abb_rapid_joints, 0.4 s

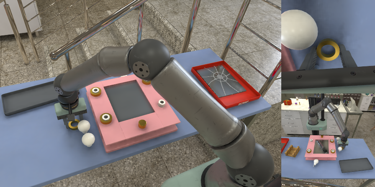R joints -37 52 3 81 -3 47 43, 514 387 874, 0 0 -100, 3 100 0, 47. Torso joints 559. Base. Camera -72 414 1626, 62 -34 -71, -41 -91 8
MoveAbsJ [-37.4,51.9,2.8,81.0,-2.9,47.3,43.0], vmax, fine, tool0;
g_MoveTo 47.2;
Set_torso [559.2];
Set_base [0.0,0.0,0.0];

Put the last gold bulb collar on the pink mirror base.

MoveAbsJ [-37.3,47.4,2.9,81.0,-2.7,51.8,42.8], vmax, fine, tool0;
g_MoveTo 37.3;
Set_base [0.0,0.1,0.0];
